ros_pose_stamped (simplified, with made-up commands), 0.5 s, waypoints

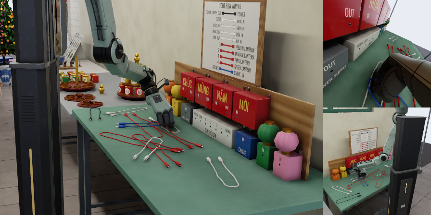R 376 299 -3, 23 9 -97, 36 -93 0, 0, tips 23 47 128, 25 62 131, 8 52 82, -13 48 73. Base. Camera 313 -1598 546, 1 97 -23, 100 -1 2
pose: {position: {x: 0.3759, y: 0.2988, z: -0.0028}, orientation: {x: -0.976, y: -0.182, z: -0.121, w: 0.022}}
gripper: {position: 0.0000}
thumb: {thumb_x: 0.0226, thumb_y: 0.0471, thumb_z: 0.1283}
index: {index_x: 0.0252, index_y: 0.0619, index_z: 0.1306}
middle: {middle_x: 0.0082, middle_y: 0.0521, middle_z: 0.0822}
ring: {ring_x: -0.0135, ring_y: 0.0485, ring_z: 0.0730}
base: {forward: 0.0000, left: 0.0000, turn_left: 0.000}

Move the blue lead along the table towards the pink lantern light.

pose: {position: {x: 0.3959, y: 0.3035, z: 0.0172}, orientation: {x: -0.976, y: -0.182, z: -0.121, w: 0.022}}
thumb: {thumb_x: 0.0236, thumb_y: 0.0561, thumb_z: 0.1233}
index: {index_x: 0.0272, index_y: 0.0519, index_z: 0.1246}
middle: {middle_x: 0.0082, middle_y: 0.0532, middle_z: 0.0763}
ring: {ring_x: -0.0135, ring_y: 0.0504, ring_z: 0.0681}
base: {forward: 0.0008, left: 0.0000, turn_left: 0.001}
